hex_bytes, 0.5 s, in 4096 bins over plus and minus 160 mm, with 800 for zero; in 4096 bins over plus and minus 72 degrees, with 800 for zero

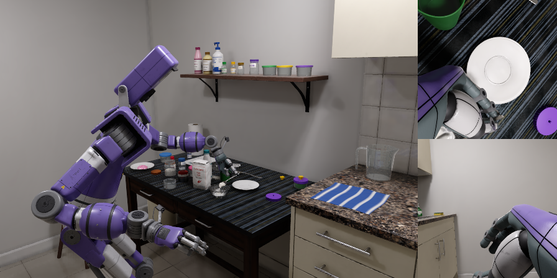R -39 559 908, 82 58 -3, 34 -52 -78, 35, tips 15 22 124, 24 72 125, 6 72 125, -10 40 66. L 130 607 1718, 58 40 -71, 0 -87 -49, 0, tips 17 -40 124, 25 -51 126, 7 -52 125, -10 -43 56. Base. Camera 710, -1 23 97, 100 2 0

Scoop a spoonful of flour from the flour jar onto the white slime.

800800800800800800A1980080080080080080080080080080080080076694685B880819A3EFFF800800800800800800800800800800800800800800800
